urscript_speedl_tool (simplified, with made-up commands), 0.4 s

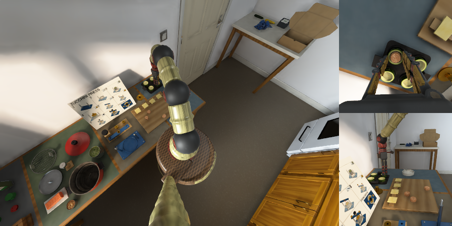R -125 934 818, -1 100 0, -36 0 -93, 47. Base. Camera 986, 0 90 43, 100 0 0

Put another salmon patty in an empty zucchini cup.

speedl(in_tool([0.004, 0.007, -0.032, 0.00, 0.00, 0.00]), a=5)
rq_move(164)
set_base([0.000, 0.000, 0.000])
